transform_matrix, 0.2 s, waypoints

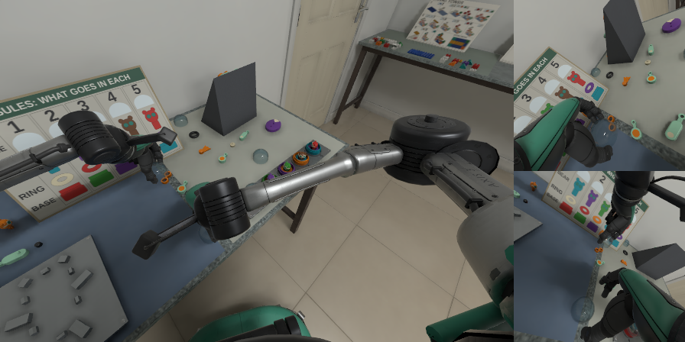R 363 31 71, 0 0 -100, 94 33 0, 72, tips 17 -2 124, 19 99 126, 4 71 120, -9 40 66, -21 39 60. L 523 145 95, 1 1 -100, -100 2 -1, 48, tips 15 -15 124, 24 -78 126, 6 -77 125, -10 -42 59, -22 -41 53. Base. Head -14 42. Camera 136 -20 488, 63 -18 -76, -24 -97 3
right matrix: -0.333 0.943 0.003 0.363 0.943 0.333 0.002 0.031 0.001 0.004 -1.000 0.071; gripper: 0.072; thumb: 0.017 -0.002 0.124; index: 0.019 0.099 0.126; middle: 0.004 0.071 0.120; ring: -0.009 0.040 0.066; little: -0.021 0.039 0.060
left matrix: -0.019 -1.000 0.007 0.523 -1.000 0.019 0.006 0.145 -0.006 -0.007 -1.000 0.095; gripper: 0.048; thumb: 0.015 -0.015 0.124; index: 0.024 -0.078 0.126; middle: 0.006 -0.077 0.125; ring: -0.010 -0.042 0.059; little: -0.022 -0.041 0.053
base: 0.000 0.000 0.000
head: -0.245 0.734

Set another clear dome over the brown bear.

right matrix: -0.333 0.943 0.003 0.363 0.943 0.333 0.002 0.031 0.001 0.004 -1.000 0.072; gripper: 0.096; thumb: 0.016 -0.012 0.123; index: 0.024 0.105 0.124; middle: 0.006 0.103 0.126; ring: -0.009 0.039 0.065
left gripper: 0.033; thumb: 0.015 -0.021 0.123; index: 0.023 -0.075 0.125; middle: 0.006 -0.074 0.125; ring: -0.010 -0.041 0.059; little: -0.021 -0.041 0.053
